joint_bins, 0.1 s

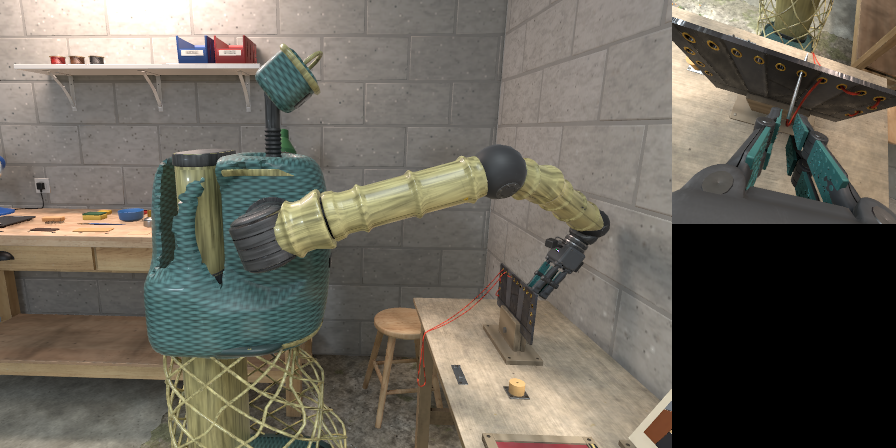R joints 109 0 44 58 -26 -92 36, 806 79 879, -53 0 -85, 0 100 0, 18. Torso joints 545. Base. Camera 271 -1118 1326, -5 98 -22, 100 5 0

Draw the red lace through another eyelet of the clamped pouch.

128 128 128 128 128 128 128 0 128 128 128 128
